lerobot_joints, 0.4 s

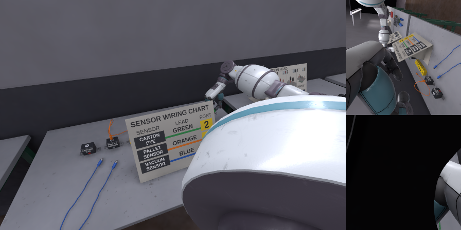R joints -40 61 63 82 -68 96 105, 246 -786 128, -20 14 -97, 66 75 -3, 0, tips 25 43 133, 27 70 136, 9 56 79. L joints 100 59 -73 100 -39 69 55, 665 147 371, 42 -64 -64, 80 60 -6, 15, tips 24 -33 133, 26 -83 135, 9 -54 93. Torso joints 514. Base. Head -61 39. Camera 133 -76 647, 38 -68 -63, -87 -48 0
{"right_j1.pos": -39.9, "right_j2.pos": 60.8, "right_j3.pos": 63.4, "right_j4.pos": 82.2, "right_j5.pos": -67.9, "right_j6.pos": 96.1, "right_j7.pos": 104.7, "right_grip.pos": 0, "right_thumb_x.pos": 25.0, "right_thumb_y.pos": 42.9, "right_thumb_z.pos": 133.4, "right_index_x.pos": 27.1, "right_index_y.pos": 70.4, "right_index_z.pos": 135.6, "right_middle_x.pos": 8.9, "right_middle_y.pos": 55.9, "right_middle_z.pos": 79.0, "left_j1.pos": 100.0, "left_j2.pos": 58.8, "left_j3.pos": -73.3, "left_j4.pos": 100.3, "left_j5.pos": -38.6, "left_j6.pos": 68.8, "left_j7.pos": 55.3, "left_grip.pos": 13, "left_thumb_x.pos": 24.0, "left_thumb_y.pos": -33.4, "left_thumb_z.pos": 133.0, "left_index_x.pos": 25.6, "left_index_y.pos": -83.2, "left_index_z.pos": 135.1, "left_middle_x.pos": 8.7, "left_middle_y.pos": -54.4, "left_middle_z.pos": 92.6, "t1.pos": 514.4, "forward.pos": 0.0, "left.pos": 0.0, "turn_left.pos": 0.0, "pan.pos": -61.0, "tilt.pos": 39.2}

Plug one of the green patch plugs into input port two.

{"right_j1.pos": -32.8, "right_j2.pos": 69.8, "right_j3.pos": 54.4, "right_j4.pos": 83.8, "right_j5.pos": -62.7, "right_j6.pos": 93.0, "right_j7.pos": 91.3, "right_grip.pos": 0, "right_thumb_x.pos": 25.8, "right_thumb_y.pos": 51.2, "right_thumb_z.pos": 129.8, "right_index_x.pos": 28.8, "right_index_y.pos": 61.9, "right_index_z.pos": 131.2, "right_middle_x.pos": 8.8, "right_middle_y.pos": 55.9, "right_middle_z.pos": 78.9, "left_j1.pos": 100.0, "left_j2.pos": 58.9, "left_j3.pos": -73.3, "left_j4.pos": 100.3, "left_j5.pos": -38.5, "left_j6.pos": 68.7, "left_j7.pos": 55.3, "left_grip.pos": 13, "left_thumb_x.pos": 24.2, "left_thumb_y.pos": -32.7, "left_thumb_z.pos": 133.1, "left_index_x.pos": 25.6, "left_index_y.pos": -82.7, "left_index_z.pos": 135.3, "left_middle_x.pos": 8.7, "left_middle_y.pos": -54.5, "left_middle_z.pos": 92.6, "t1.pos": 514.4, "forward.pos": 0.0, "left.pos": 0.0, "turn_left.pos": 0.0, "pan.pos": -61.0, "tilt.pos": 39.2}
